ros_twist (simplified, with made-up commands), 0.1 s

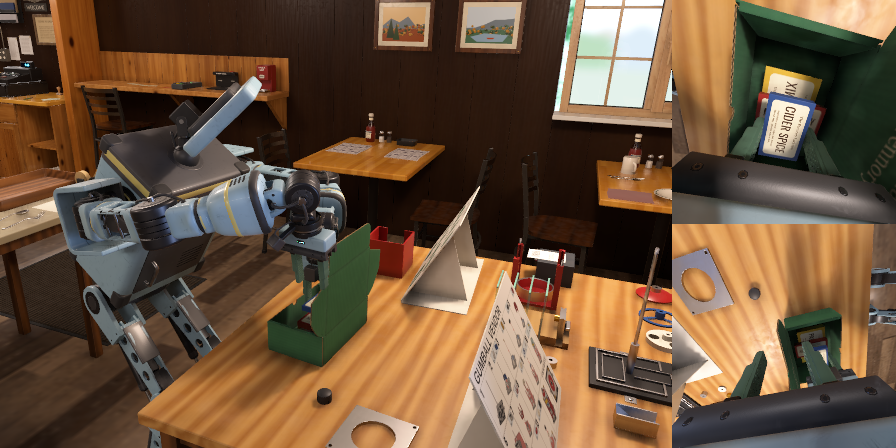R 659 -155 251, -1 17 -99, -100 -4 1, 50. L 570 6 98, 0 0 -100, 100 5 0, 53. Base. Camera 1255 -1023 759, -49 80 -34, 85 53 1

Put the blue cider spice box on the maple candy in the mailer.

right_twist: {linear: {x: 0.000, y: 0.000, z: 0.000}, angular: {x: 0.00, y: 0.00, z: 0.00}}
right_gripper: {position: 0.050}
left_twist: {linear: {x: 0.005, y: 0.000, z: -0.097}, angular: {x: 0.00, y: 0.00, z: 0.00}}
left_gripper: {position: 0.041}
cmd_vel: {linear: {x: 0.000, y: 0.000}, angular: {z: 0.00}}
